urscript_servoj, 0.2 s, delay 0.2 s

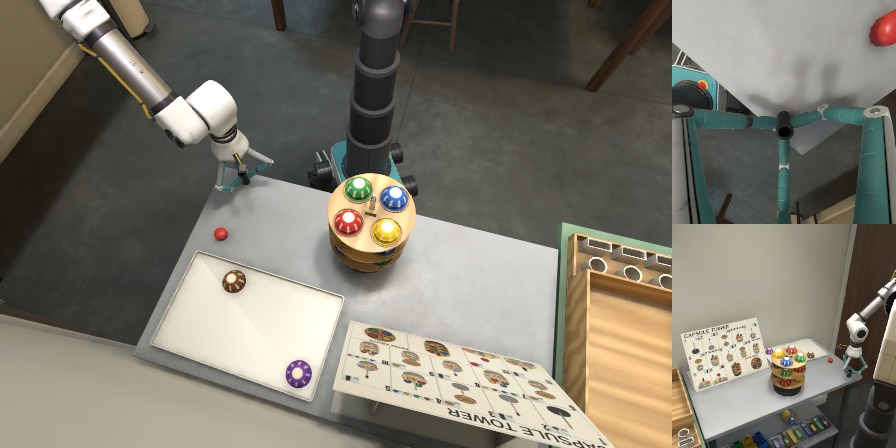R joints 40 91 -95 114 -119 41 -37, 188 -428 7, -1 0 -100, -28 -96 0, 18, tips 0 -14 166, 13 8 167, -14 8 167. Torso joints 488. Base. Camera 764 -328 879, -40 10 -91, 27 96 -1
servoj([0.6926, 1.5938, -1.6504, 1.9982, -2.0825, 0.7241, -0.6507])
rq_move(229)
set_thumb([0.000, -0.014, 0.166])
set_index([0.013, 0.008, 0.167])
set_middle([-0.014, 0.008, 0.167])
set_torso([0.488])
set_base([0.000, 0.000, 0.0000])

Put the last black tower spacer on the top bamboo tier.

servoj([0.7031, 1.6394, -1.6278, 2.0424, -2.0540, 0.7510, -0.6741])
rq_move(251)
set_thumb([0.000, -0.008, 0.164])
set_index([0.006, 0.004, 0.163])
set_middle([-0.007, 0.004, 0.163])
set_base([0.000, 0.000, 0.0001])
